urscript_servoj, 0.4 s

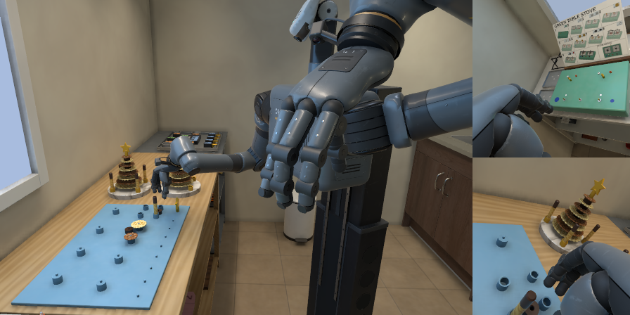R joints -15 35 -9 128 -7 -100 93, 420 -408 113, 13 0 -99, 26 -97 3, 44, tips 17 16 124, 26 77 125, 6 77 124, -13 40 67. L joints 80 139 -62 114 -71 72 -160, 394 442 475, 0 0 -100, -94 -34 0, 96, tips 17 13 122, 29 -106 123, 6 -107 125, -18 -107 121. Torso joints 739. Base. Camera 599 706 596, -38 -87 -30, -92 40 1
servoj([-0.2534, 0.6170, -0.1497, 2.2357, -0.1296, -1.7427, 1.6164]) # right
rq_move(137) # right
set_thumb([0.017, 0.016, 0.124]) # right
set_index([0.026, 0.077, 0.125]) # right
set_middle([0.006, 0.077, 0.124]) # right
set_ring([-0.013, 0.040, 0.067]) # right
servoj([1.3992, 2.4313, -1.0780, 1.9856, -1.2463, 1.2515, -2.7932]) # left
rq_move(0) # left
set_thumb([0.017, 0.013, 0.122]) # left
set_index([0.029, -0.106, 0.123]) # left
set_middle([0.006, -0.107, 0.125]) # left
set_ring([-0.018, -0.107, 0.121]) # left
set_torso([0.739])
set_base([0.000, 0.000, 0.0000])

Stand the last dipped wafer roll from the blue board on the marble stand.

servoj([-0.2527, 0.6131, -0.1532, 2.2250, -0.1309, -1.7298, 1.6191]) # right
set_index([0.026, 0.078, 0.125]) # right
set_middle([0.006, 0.077, 0.125]) # right
set_ring([-0.013, 0.040, 0.066]) # right
servoj([1.3987, 2.4300, -1.0773, 1.9846, -1.2462, 1.2520, -2.7930]) # left
set_base([0.000, 0.000, -0.0003])
